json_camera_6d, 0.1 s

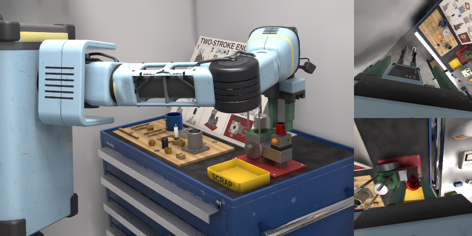R 260 16 1390, 6 95 29, 63 20 -76, 38. L -300 -370 1547, 6 95 30, 93 6 -37, 110. Base. Camera 558, -6 -95 -29
{"right": {"position": [0.260, 0.016, 1.390], "rotation": [0.778, -0.226, 0.586, 0.625, 0.197, -0.755], "gripper": 0.038}, "left": {"position": [-0.300, -0.370, 1.547], "rotation": [0.375, -0.295, 0.879, 0.925, 0.061, -0.374], "gripper": 0.110}, "base": [0.000, 0.000, 0.000]}

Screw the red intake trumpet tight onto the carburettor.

{"right": {"position": [0.260, 0.016, 1.391], "rotation": [0.755, -0.233, 0.613, 0.654, 0.189, -0.733], "gripper": 0.038}, "left": {"position": [-0.300, -0.370, 1.547], "rotation": [0.375, -0.295, 0.879, 0.925, 0.061, -0.374], "gripper": 0.110}, "base": [0.000, 0.000, 0.000]}
